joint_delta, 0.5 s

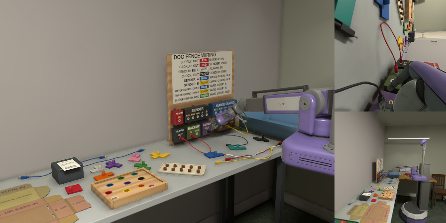R joints 33 78 161 57 -66 -150, 728 -256 82, 72 -14 -68, 16 99 -3, 7, tips 16 30 122, 15 69 123, 6 34 80, -8 30 74, -18 31 65. Torso joints 686. Base. Camera -271 1321 626, 64 -73 -22, -75 -66 -3

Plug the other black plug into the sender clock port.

R519527423400562733501t499499500i500497500m500502506r499502503l500502506 B500500500
